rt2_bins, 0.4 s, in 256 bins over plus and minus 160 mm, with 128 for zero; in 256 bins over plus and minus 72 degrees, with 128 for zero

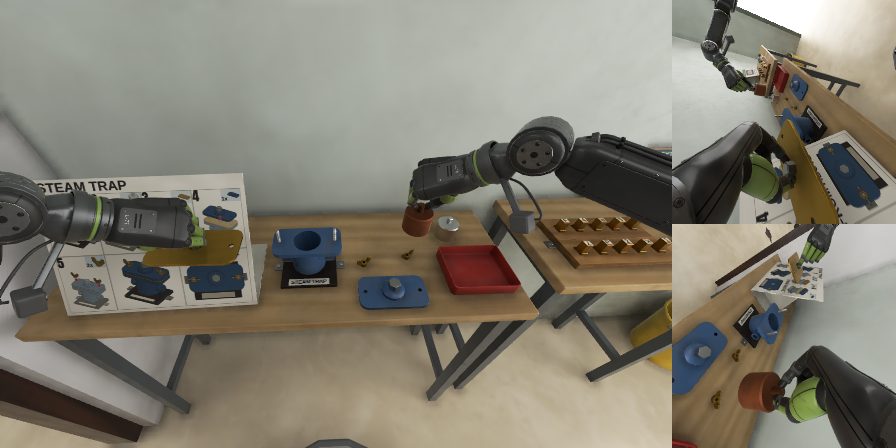R 520 -194 218, 49 -6 -87, 12 99 0, 2, tips 15 34 124, 16 58 125, 7 45 63, -10 43 56, -22 42 51. L 437 244 212, 58 0 -82, -1 100 0, 6, tips 15 -31 124, 16 -59 125, 7 -45 63, -10 -43 56, -22 -41 51. Base. Head -2 43. Camera 106 -3 560, 73 -3 -68, -4 -100 0

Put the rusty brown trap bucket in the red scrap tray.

0 122 51 126 129 128 117 255 128 128 128 128 128 128 128 128 128 128 128 128 128 128 128 128 128 128 128 128 128 255 128 128 128 128 128 128 128 128 128 128 128 128 128 128 128 128 128 128 128 128
